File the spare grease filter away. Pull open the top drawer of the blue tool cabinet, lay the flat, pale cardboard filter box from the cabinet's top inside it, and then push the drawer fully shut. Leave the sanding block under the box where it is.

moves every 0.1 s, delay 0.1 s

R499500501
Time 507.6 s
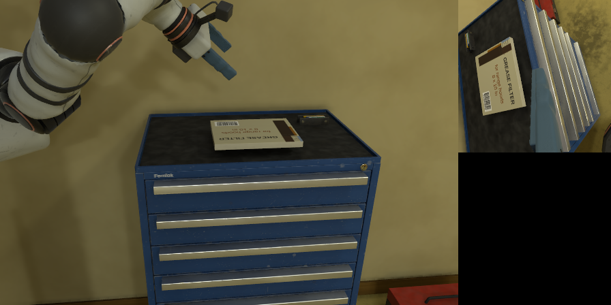C523 R502539448566567534510537407096e459506364

R499497502
R499490502e500491500
R499481502e502484500
R499477501e501480500
R499477501e499480500
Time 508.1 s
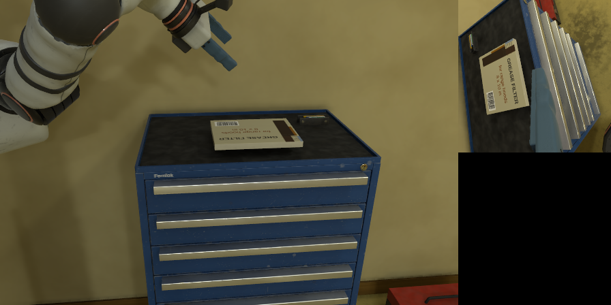C523 R502534448566567534510537408096e458502364

R499480502e501483500
R499487502e507490499
hold
hold
hold
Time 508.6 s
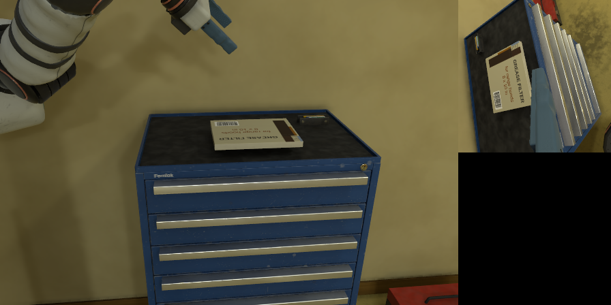C523 R502527448566567534510537408096e459494364

hold
hold
hold
R499503503500499501500
R500508506500498502500
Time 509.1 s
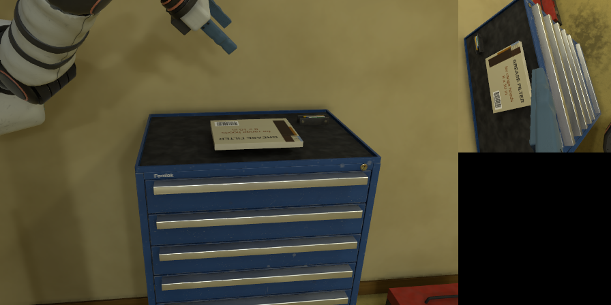C523 R502527448565568534510537408096e459494364

R501514510500497503500
R501521514500495505500
R501526518501493506500
R502530521503492507500
R503533525505492507500
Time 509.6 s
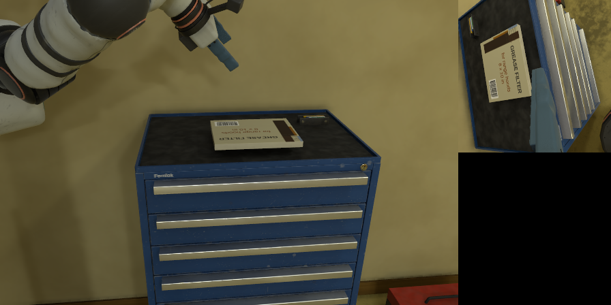C523 R503538454556572541515539409096e466500366

R503534528507491507500
R502535530509491507500
R501539531511492507500e514551507
R500543530512493507500e510559507
R498546528513495507500
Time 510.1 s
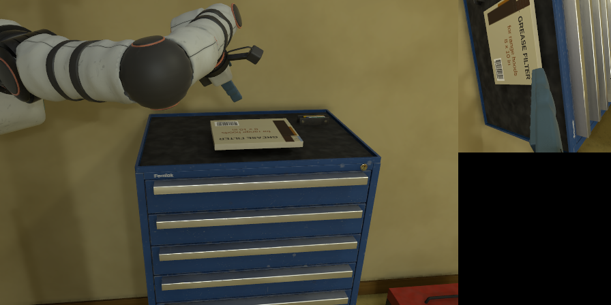C523 R505562470536570562523558422096e478529372

R496550524513497507500
R493554520513500506500
R492555516513502506500
R493553512514505505500
R496551508517510504500
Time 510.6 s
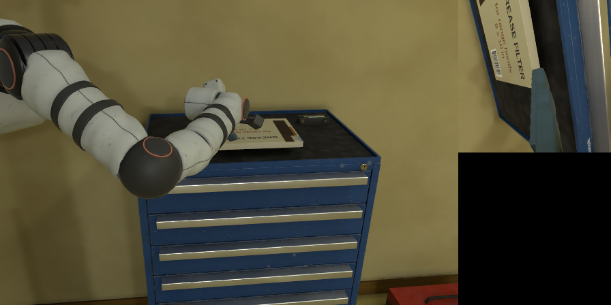C523 R502588480528558576515576437096e472556374

R499547503519515502500
R501541496520518501500
R500535489520519499500
R496530484518518498500
R491526482516516497500
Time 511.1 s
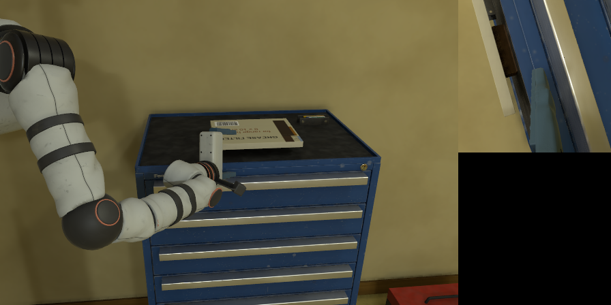C523 R501613477554526580498595470096e444581376

R487523482513514497500
R484518483511511497500
R483514485509509497500
R483511487507507498500
R486508490505505498500
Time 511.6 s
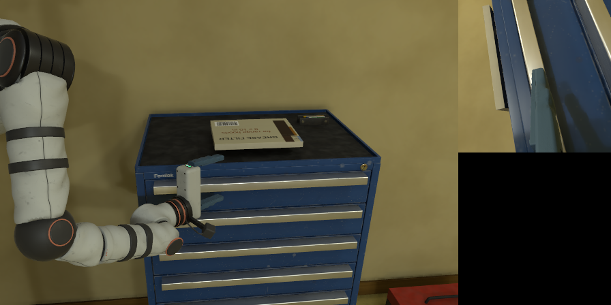C523 R494622468569508571499599490096e429586377

R489506493504504498500
R493503497
R497501500500501500500
hold
R500500501
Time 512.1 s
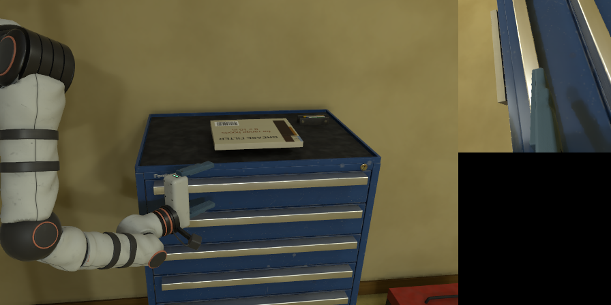C523 R489624465573503568501600495096e422587378

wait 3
R499500501
hold
hold
R502503510500500500460
R504505519500500500460
R505506523500500500460
R506506523
